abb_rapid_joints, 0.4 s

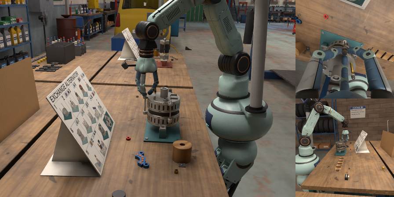R joints -34 21 98 -4 57 137, 413 272 173, 0 0 -100, -20 -98 0, 20, tips 0 -18 146, 15 9 147, -16 9 147. Torso joints 309. Base. Camera 358 1418 536, 4 -95 -32, -100 -5 3
MoveAbsJ [-33.7,20.7,97.8,-3.5,56.9,136.8], vmax, fine, tool0;
g_MoveTo 19.9;
Set_thumb [0.0,-18.0,146.4];
Set_index [15.4,8.9,146.9];
Set_middle [-15.7,8.8,147.2];
Set_torso [308.7];
Set_base [0.0,0.0,0.0];

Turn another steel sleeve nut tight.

MoveAbsJ [-33.6,20.4,98.2,-3.3,56.3,85.2], vmax, fine, tool0;
g_MoveTo 19.8;
Set_thumb [0.0,-18.2,146.4];
Set_index [14.8,8.5,147.0];
Set_middle [-16.2,8.8,147.3];
